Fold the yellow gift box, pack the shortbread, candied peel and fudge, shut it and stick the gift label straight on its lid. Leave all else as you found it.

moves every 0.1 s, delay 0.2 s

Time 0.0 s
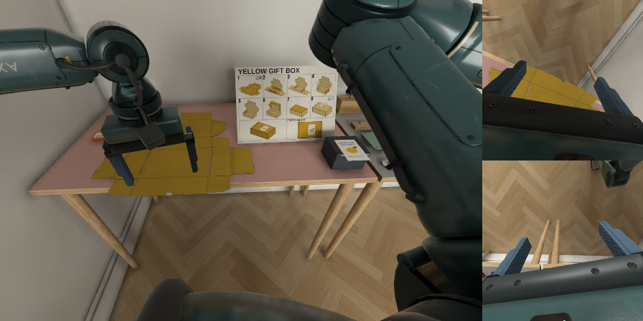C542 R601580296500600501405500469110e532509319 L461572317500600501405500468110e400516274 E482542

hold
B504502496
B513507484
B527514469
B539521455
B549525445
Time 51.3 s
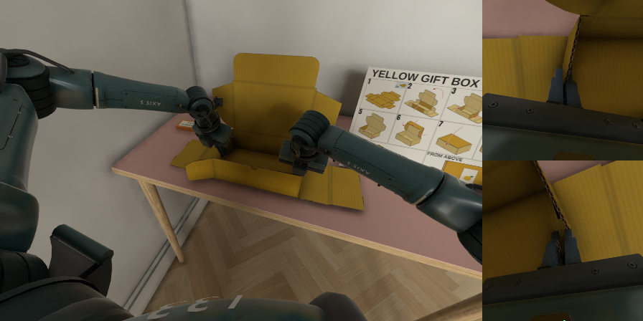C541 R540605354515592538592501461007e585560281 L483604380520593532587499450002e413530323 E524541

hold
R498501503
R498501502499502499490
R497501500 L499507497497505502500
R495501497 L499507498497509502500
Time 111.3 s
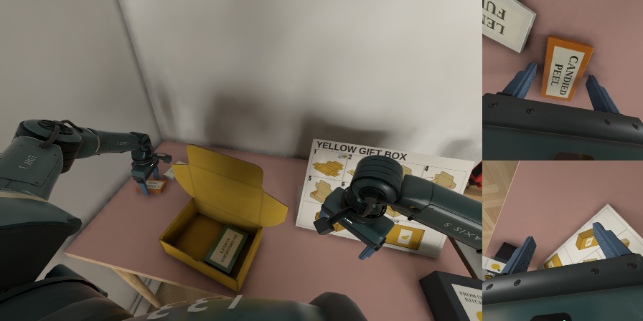C541 R556612307509599508436500577093e613564259 L407653384491600501490500401081e410557321 E524541

hold
hold
hold
hold
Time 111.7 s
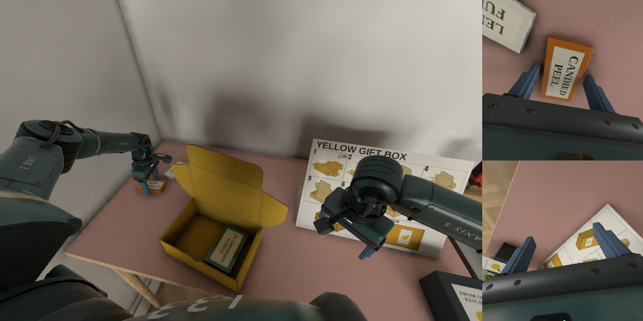C541 R556612307509599508436500577093e612564259 L407652384492600501490500401066e410557321 E524541

hold
L500499500500500500492
L500491500
L501481501
L501472500
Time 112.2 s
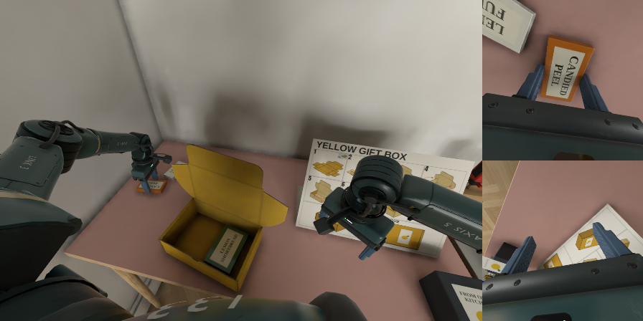C541 R556612307509599508436500577093e612564259 L407652384492600501490500401057e410557321 E524541

L501468500
L502464500
L503464500
L501477500
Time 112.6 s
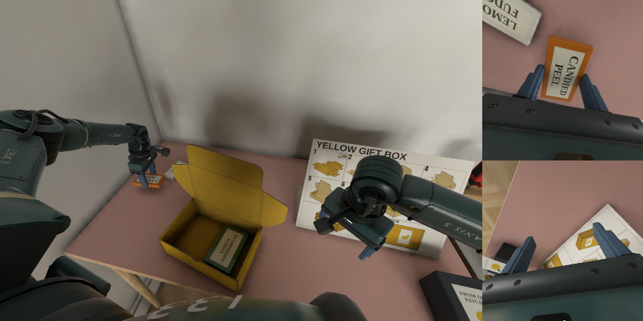C541 R556612307509599508436500577093e612564259 L408642384491600501490500401057e406550319 E524541

L500492500
hold
hold
L499492488500508500500
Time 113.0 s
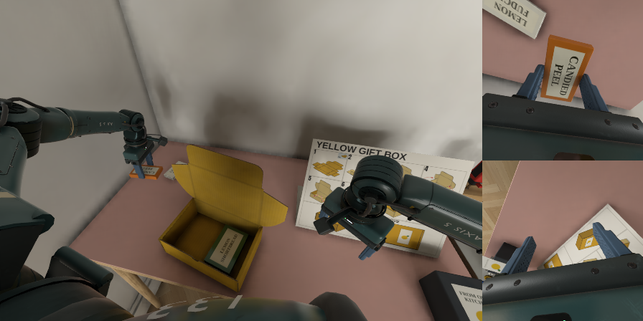C541 R556612307509599508436500577093e612564259 L408632384491600501490500401057e402545317 E524541

L497485476500516500500
L495481470500520500500
L495481470500520500500
L495481471499520500500
